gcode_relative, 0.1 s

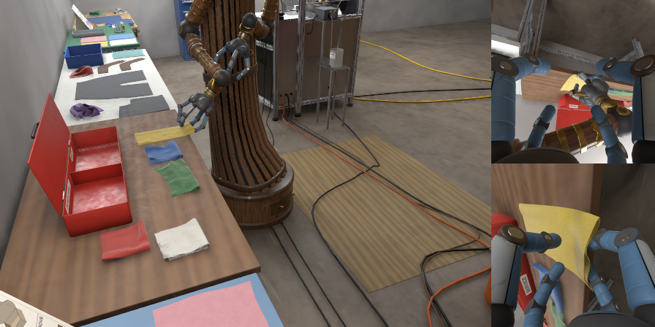R 37 -601 879, -41 -56 -72, 87 -1 -49, 52, tips 0 -38 176, 33 0 174, 0 34 174, -34 0 175. L 56 -260 1049, -13 -58 -81, 81 41 -42, 99, tips 0 60 179, 59 0 179, 0 -59 179, -60 0 179. Base. Camera 1195 -1753 1599, -50 70 -51, 83 56 -3

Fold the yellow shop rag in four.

T1 G91 G1 X0.4 Y0.3 Z0.5 A0.0 B0.0 C0.0 S52.2
T1 M100 (thumb) 0.0 1.5 0.0
T1 M100 (index) -2.2 0.4 -0.5
T1 M100 (middle) 0.5 -2.2 -0.4
T1 M100 (ring) 2.7 0.0 -1.0
T2 G91 G1 X-0.1 Y-0.6 Z-0.1 A0.0 B0.0 C0.0 S99.6
